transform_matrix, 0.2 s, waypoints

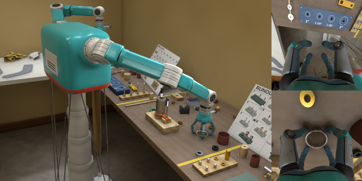R 478 -527 12, 0 0 -100, -69 -73 0, 69, tips 0 -41 123, 40 0 123, 0 41 123, -41 0 123. L 351 397 324, 1 0 -100, 73 -68 1, 40, tips 0 27 123, 26 0 123, 0 -26 123, -27 0 123. Base. Camera -548 -1395 771, 52 76 -38, 83 -55 3
right matrix: 0.728 -0.685 0.003 0.478 -0.685 -0.728 0.002 -0.527 0.001 -0.004 -1.000 0.012; gripper: 0.069; thumb: 0.000 -0.041 0.123; index: 0.040 0.000 0.123; middle: 0.000 0.041 0.123; ring: -0.041 0.000 0.123
left matrix: 0.682 0.731 0.005 0.351 0.731 -0.682 -0.002 0.397 0.002 0.005 -1.000 0.324; gripper: 0.040; thumb: 0.000 0.027 0.123; index: 0.026 0.000 0.123; middle: 0.000 -0.026 0.123; ring: -0.027 0.000 0.123
base: 0.000 0.000 0.000

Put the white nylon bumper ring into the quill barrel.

right matrix: 0.728 -0.685 -0.005 0.477 -0.685 -0.728 -0.002 -0.527 -0.002 0.005 -1.000 0.008; gripper: 0.059; thumb: 0.000 -0.036 0.123; index: 0.035 0.000 0.123; middle: 0.000 0.036 0.123; ring: -0.036 0.000 0.123
left matrix: 0.682 0.731 0.004 0.351 0.731 -0.682 -0.002 0.396 0.002 0.004 -1.000 0.324; ring: -0.028 0.000 0.123
